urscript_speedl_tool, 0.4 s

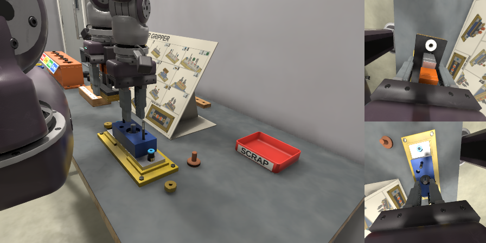R -102 208 480, 0 100 1, -79 0 -61, 24. L -190 185 588, -1 100 0, 79 0 62, 56. Base. Camera 317, 3 42 91, 100 -6 0

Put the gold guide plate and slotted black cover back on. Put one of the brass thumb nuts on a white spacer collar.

speedl(in_tool([0.152, 0.002, -0.048, 0.00, 0.00, 0.00]), a=5) # right
rq_move(191) # right
speedl(in_tool([-0.011, 0.000, -0.001, 0.00, 0.00, 0.00]), a=5) # left
rq_move(130) # left
set_base([0.000, 0.000, 0.000])
